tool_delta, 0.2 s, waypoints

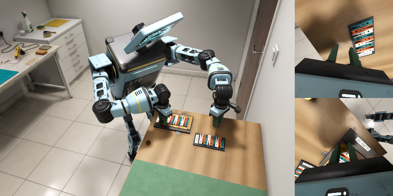R 34 870 883, 0 100 0, -58 0 81, 25. L 320 838 821, 0 100 -1, -77 -1 -64, 34. Base. Camera 913, -4 62 79, 100 6 0

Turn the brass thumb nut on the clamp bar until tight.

R500500500499500443511 L500500500
